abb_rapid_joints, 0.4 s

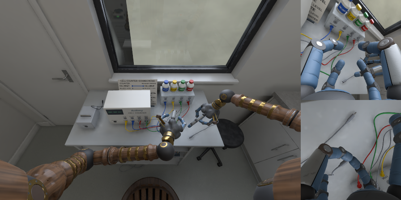R joints 72 77 -114 99 91 -62 -8, 581 -373 945, -5 32 -95, 84 53 14, 0, tips 0 -8 163, 119 0 175, 0 7 163, -120 0 176. L joints 37 29 -115 124 -35 -82 -112, 530 -152 1079, 88 -29 -39, 38 -10 92, 57, tips 0 38 178, 38 0 179, 0 -38 179, -38 0 179. Torso joints 516. Base. Head 0 50. Camera 113 -3 1756, 64 0 -77, 0 -100 0
T_ROB_R: MoveAbsJ [71.7,76.9,-114.3,99.1,91.1,-62.0,-7.7], vmax, fine, tool0;
T_ROB_R: g_MoveTo 0.0;
T_ROB_R: Set_thumb [0.0,-7.6,162.9];
T_ROB_R: Set_index [119.4,-0.2,175.0];
T_ROB_R: Set_middle [-0.3,7.3,163.0];
T_ROB_R: Set_ring [-119.6,0.0,175.5];
T_ROB_L: MoveAbsJ [37.2,29.4,-115.4,124.1,-34.9,-82.0,-112.2], vmax, fine, tool0;
T_ROB_L: g_MoveTo 56.8;
T_ROB_L: Set_thumb [0.0,38.1,178.4];
T_ROB_L: Set_index [38.2,-0.1,178.6];
T_ROB_L: Set_middle [0.0,-38.2,178.6];
T_ROB_L: Set_ring [-37.9,-0.5,178.9];
Set_torso [515.7];
Set_base [0.0,0.0,0.0];
Set_head [0.1,50.1];

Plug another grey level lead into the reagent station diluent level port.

T_ROB_R: MoveAbsJ [72.5,74.8,-110.9,96.5,99.3,-64.1,1.4], vmax, fine, tool0;
T_ROB_R: Set_thumb [0.0,9.4,146.9];
T_ROB_R: Set_index [118.6,-0.2,175.9];
T_ROB_R: Set_middle [-0.3,-17.7,138.0];
T_ROB_R: Set_ring [-118.7,0.0,175.4];
T_ROB_L: g_MoveTo 56.7;
T_ROB_L: Set_index [38.0,0.1,178.5];
T_ROB_L: Set_middle [0.0,-38.2,178.7];
T_ROB_L: Set_ring [-38.2,-0.4,179.0];
Set_base [-0.1,0.0,0.0];
